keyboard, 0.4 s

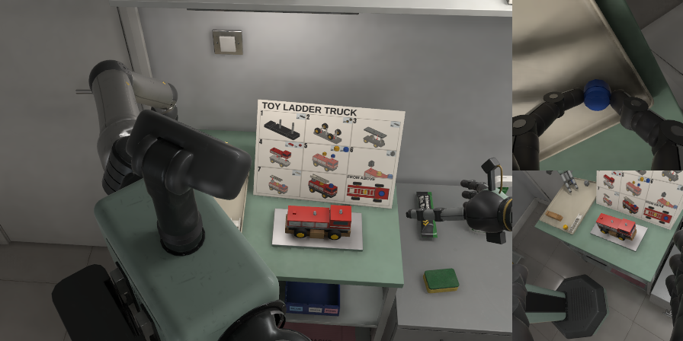R 337 932 681, -51 61 60, 85 24 47, 126, tips 0 -75 145, 23 74 147, 0 74 147, -23 74 147. L -302 1420 1216, 0 100 0, -72 0 69, 21, tips 0 20 145, 23 -98 133, 0 -19 146, -23 -98 133. Base. Camera 1443, -2 77 64, 100 3 0

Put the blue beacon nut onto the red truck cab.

L> d3 r16 s5 i2 q2 x15 index 0 8 6 ring 0 7 5
